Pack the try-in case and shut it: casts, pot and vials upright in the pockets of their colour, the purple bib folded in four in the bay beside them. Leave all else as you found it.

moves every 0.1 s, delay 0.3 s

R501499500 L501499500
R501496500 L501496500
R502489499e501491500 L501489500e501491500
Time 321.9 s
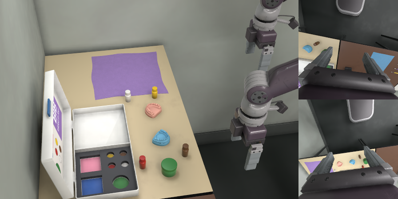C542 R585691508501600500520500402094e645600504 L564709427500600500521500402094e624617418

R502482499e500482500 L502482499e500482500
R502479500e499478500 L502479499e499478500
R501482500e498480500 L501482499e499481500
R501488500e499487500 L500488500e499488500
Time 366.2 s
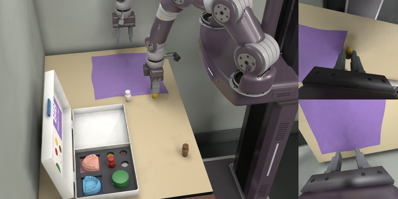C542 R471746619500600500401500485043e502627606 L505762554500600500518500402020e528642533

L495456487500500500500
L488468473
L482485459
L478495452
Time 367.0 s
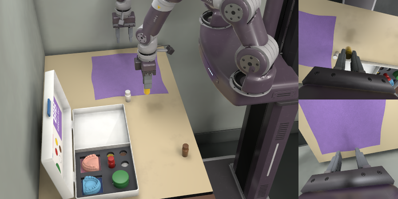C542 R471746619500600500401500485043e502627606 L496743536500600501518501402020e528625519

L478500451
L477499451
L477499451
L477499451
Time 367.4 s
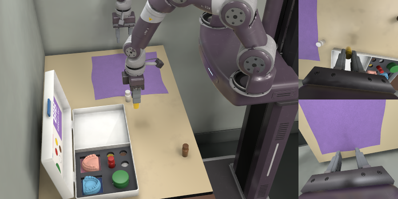C542 R471746619500600500401500485043e502627606 L486743515500600501518501402020e523626506

L478500450
L478500450
L478502452
L481511458
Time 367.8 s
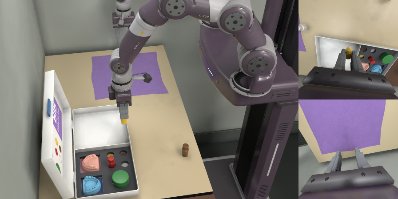C542 R471746619500600500401500485043e502627606 L476743495500600501518501402020e518628494

L485523467
L492528481
L498527493
L501516498
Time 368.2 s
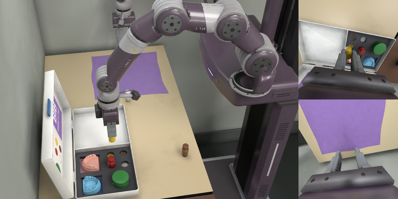C542 R471746619500600500401500485043e502627606 L468746477500600501518501402020e513634482

L501506500
L501500500
hold
hold
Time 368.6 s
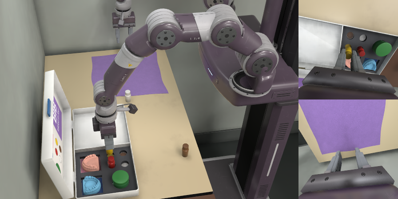C542 R471746619500600500401500485043e502627606 L466755474500600500518500402020e509643479

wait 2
L502503499
L502506500
L502508500
L501508500
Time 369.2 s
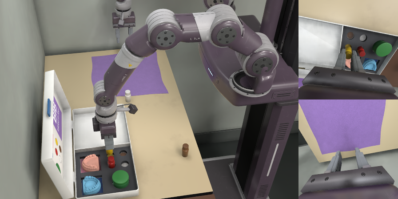C542 R471746619500600500401500485043e502627606 L466755474500600500518500402020e509643479

L501509499
L501508499
L501504499
hold
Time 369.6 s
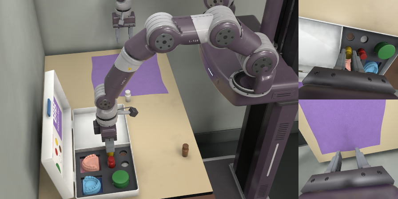C542 R471746619500600500401500485043e502627606 L466759474500600500518500402020e508645479

L501499500
hold
L501499500500500500510
hold
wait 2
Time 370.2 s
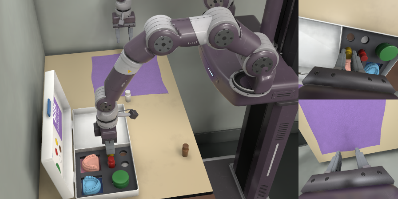C542 R471746619500600500401500485043e502627606 L466761474500600500518500402020e508647479

L501497500
L502484501
L503471506
L505471524
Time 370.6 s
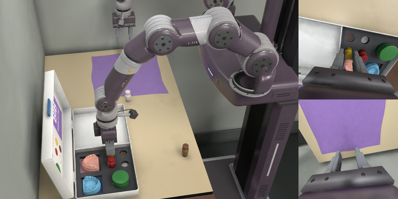C542 R471746619500600500401500485043e502627606 L466761474500600500518500402030e508647479

L507480542
L509491552
L509497555
L510500556
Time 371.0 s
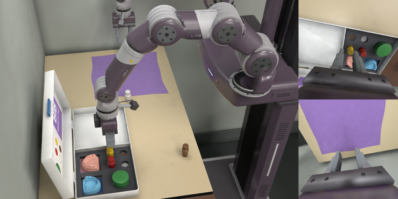C542 R471746618500600500401500485043e502627606 L467752478500600500518500402030e510639482

L510500556
L511500556
L511499556
L510499556
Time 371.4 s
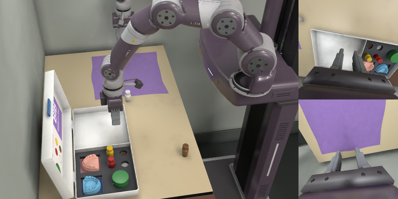C542 R471746619500600500401500485043e502627606 L470750501500600499518499402030e512636496

L509500556
L510500556
L509502554
L508511539
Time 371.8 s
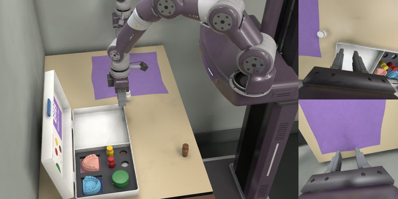C542 R471746619500600500401500485043e502627606 L474750525500600499518499402030e515637511

L505518522
L503514509
hold
hold
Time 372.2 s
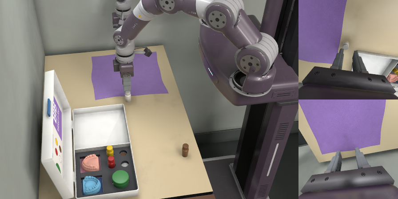C542 R471746619500600500401500485043e502627606 L477752547500600499518499402030e517642524

hold
hold
hold
hold
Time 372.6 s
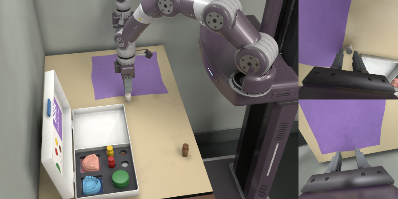C542 R471746619500600500401500485043e502627606 L478755549500600500518500402030e517645525

L501506498501500500510
L501513496
L501516496
L501513498
L501507499
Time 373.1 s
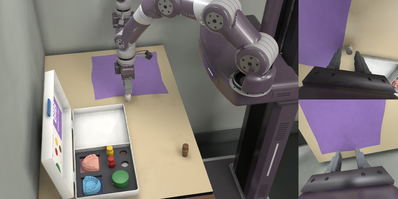C542 R471746619500600500401500485043e502627606 L478757549500600501518501402040e517646525

hold
hold
L501499499500500501476
hold
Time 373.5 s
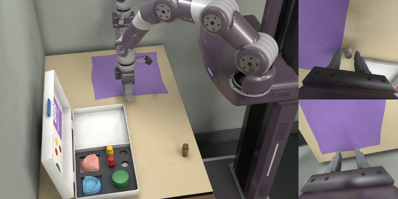C542 R471746619500600500401500485043e502627606 L478762548500600501518501402040e515650525

L501499500500500500500
hold
L501497499
L501483499
L501468498
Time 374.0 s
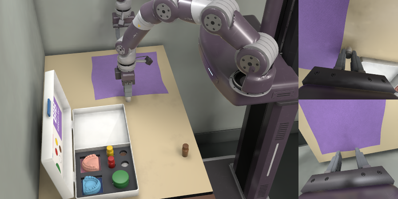C542 R471746619500600500401500485043e502627606 L478762548500600501518501402020e516650525

L502457491
L502455481
L502469465
L501486451
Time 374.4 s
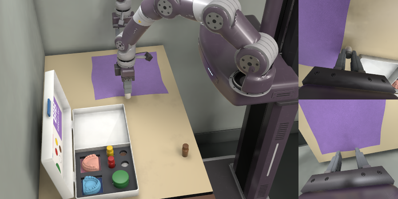C542 R471746619500600500401500485043e502627606 L477756548499600501518501402020e517645525

L501496444
L501499443
L502500443
L502500442
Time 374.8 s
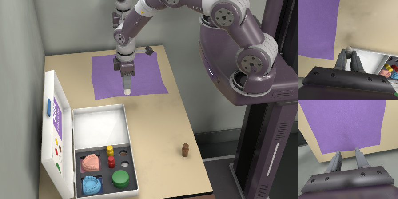C542 R471746619500600500401500485043e502627606 L478743535499600501518501402020e519632515

L502500442
L502499442
L502499442498500500500
L502500442
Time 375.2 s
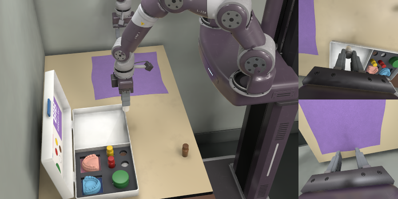C542 R471746619500600500401500485043e502627606 L478743511500600501518501402020e518628501

L502500443
L502501444
L502510449
L502521458
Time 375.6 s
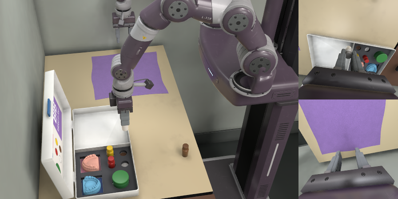C542 R471746619500600500401500485043e502627606 L479743487500600500518501402020e518627487

L501528475
L500529490
L501518498
L501506500
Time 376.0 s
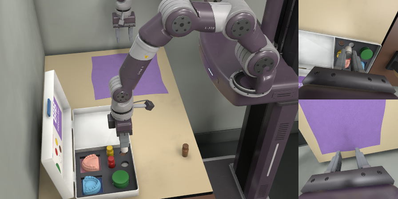C542 R471746619500600500401500485043e502627606 L479747466500600500518500402020e517631475

hold
hold
hold
hold
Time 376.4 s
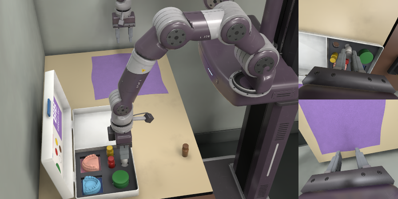C542 R471746619500600500401500485043e502627606 L479755464500600500518500402020e514638473

hold
L502503500
L502506501
L501508500
L501509500
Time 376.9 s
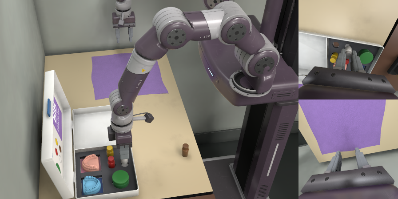C542 R471746619500600500401500485043e502627606 L479755464500600500518500402020e514638473

L501509500
L501507500
L501504499
hold
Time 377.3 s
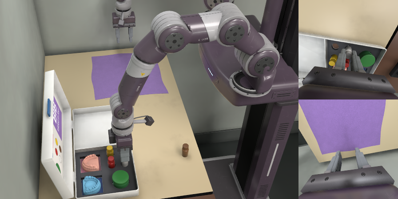C542 R471746619500600500401500485043e502627606 L479759464500600500518500402020e513640472

hold
L501499500
L501499500500500500510
hold
hold
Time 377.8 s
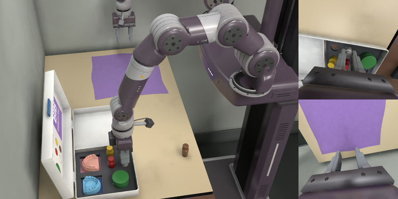C542 R471746619500600500401500485043e502627606 L479761464500600500518500402020e513642472

hold
L501497500
L503484500
L508471502500499500500
L522472506500493500500
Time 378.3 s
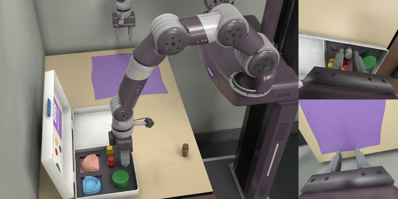C542 R471746619500600500401500485043e502627606 L479761464500600500518500402030e513642472

L537481511500486500500
L545491513501483500500
L547498514501481500500
L548500514500481499500
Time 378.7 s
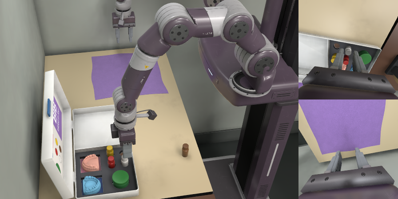C542 R471746619500600500401500485043e502627606 L483752465499600499522499403030e517633474

L549500514500481499500
L549500514501481500500
Re499500500 L548500514501481500500e518495506
Re500500500 L547501514500481499500e511496506
